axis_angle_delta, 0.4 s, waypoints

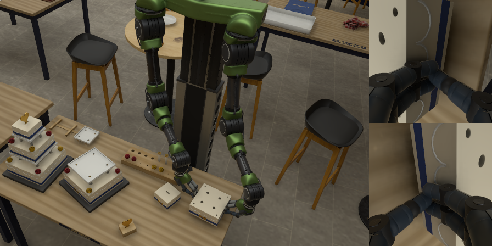R 364 204 797, 5 65 -76, 6 76 65, 0, tips 0 -7 145, 12 0 145, -12 0 145. L 379 397 800, -5 -65 -75, 6 75 -66, 0, tips 0 7 145, 12 0 144, -12 -1 146. Base. Camera 1471 528 2293, -70 -26 -66, -41 91 7

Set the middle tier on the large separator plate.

right position: 1.8 -7.3 5.2; rotation: 0.08 -0.18 -0.98 1.6; thumb: 0.0 0.3 -0.1; index: 0.0 0.2 0.1; middle: 0.0 0.3 0.1
left position: 2.0 -8.4 4.9; rotation: -0.09 0.19 -0.98 1.5; thumb: 0.0 -0.4 -0.1; index: 0.0 -0.3 0.1; middle: 0.0 -0.2 0.0
